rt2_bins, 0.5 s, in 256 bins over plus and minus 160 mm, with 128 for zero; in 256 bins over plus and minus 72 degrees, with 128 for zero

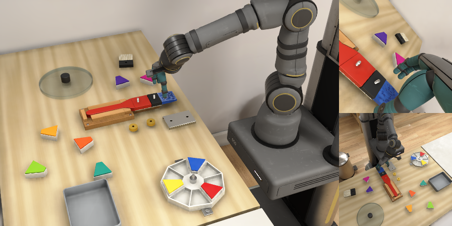R 386 -160 78, 0 0 -100, 1 -100 0, 64, tips 13 1 105, 17 78 105, 3 78 105. Base. Camera 733 853 843, -27 -73 -63, -94 35 0

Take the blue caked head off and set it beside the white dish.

0 129 125 128 128 128 128 50 128 128 128 128 128 128 128 128 128 128 128 128
